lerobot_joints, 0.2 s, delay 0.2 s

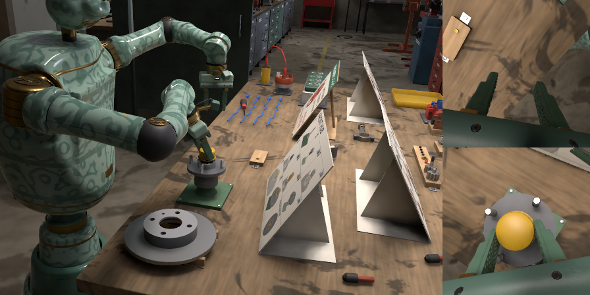R joints 88 14 -87 112 -150 96 34, 434 57 148, 35 27 -90, 58 -81 -2, 47. L joints 123 62 -112 114 -112 105 -58, 430 303 213, 0 1 -100, -97 -26 0, 50. Torso joints 339. Base. Camera 595 -1159 684, -9 92 -39, 99 11 4
{"right_j1.pos": 87.6, "right_j2.pos": 13.9, "right_j3.pos": -87.4, "right_j4.pos": 111.7, "right_j5.pos": -150.2, "right_j6.pos": 96.3, "right_j7.pos": 34.2, "right_grip.pos": 43, "left_j1.pos": 122.9, "left_j2.pos": 61.5, "left_j3.pos": -112.1, "left_j4.pos": 114.1, "left_j5.pos": -111.5, "left_j6.pos": 104.8, "left_j7.pos": -58.1, "left_grip.pos": 45, "t1.pos": 339.4, "forward.pos": 0.0, "left.pos": 0.0, "turn_left.pos": 0.0}

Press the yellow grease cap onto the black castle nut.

{"right_j1.pos": 87.9, "right_j2.pos": 14.0, "right_j3.pos": -89.7, "right_j4.pos": 111.4, "right_j5.pos": -149.7, "right_j6.pos": 93.5, "right_j7.pos": 36.1, "right_grip.pos": 33, "left_j1.pos": 122.8, "left_j2.pos": 61.4, "left_j3.pos": -112.1, "left_j4.pos": 113.9, "left_j5.pos": -111.5, "left_j6.pos": 104.7, "left_j7.pos": -58.1, "left_grip.pos": 45, "t1.pos": 339.6, "forward.pos": 0.0, "left.pos": -0.1, "turn_left.pos": 0.0}
